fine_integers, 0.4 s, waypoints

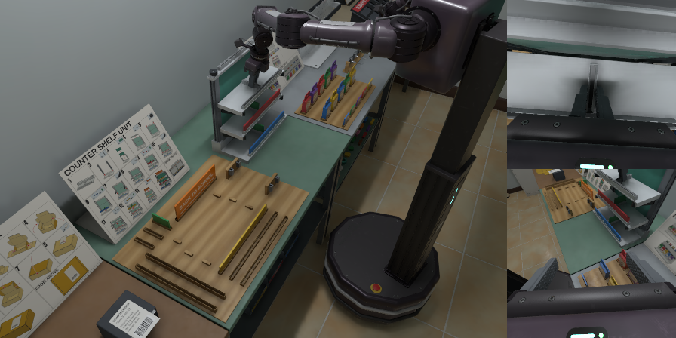R 416 -186 313, 11 84 -54, 99 -14 0, 110. L 628 231 254, 19 5 -98, 24 -97 0, 12. Base. Camera -360 1251 1137, 50 -52 -69, -72 -69 0
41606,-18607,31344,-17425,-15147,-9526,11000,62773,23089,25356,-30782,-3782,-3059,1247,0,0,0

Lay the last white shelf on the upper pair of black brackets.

41631,-18613,31338,-17432,-15148,-9519,11000,62906,23001,25290,-30716,-3766,-3146,2847,-6,4,-1
